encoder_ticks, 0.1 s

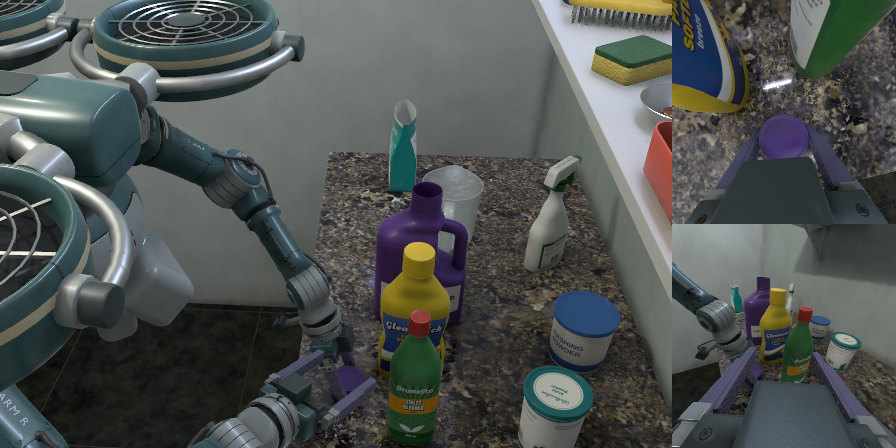R joints 59 25 -106 86 -100 -14 163, 377 96 235, 38 89 -26, 92 -39 0, 80. L joints 32 43 -74 74 39 -42 47, 353 257 20, 31 0 -95, 0 -100 0, 60. Torso joints 879. Camera 538 -599 1007, -19 79 -58, 97 24 0
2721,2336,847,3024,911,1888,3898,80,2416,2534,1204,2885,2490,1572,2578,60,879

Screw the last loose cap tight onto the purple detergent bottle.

2721,2336,846,3024,911,1888,3899,80,2417,2560,1220,2945,2476,1527,2624,53,879
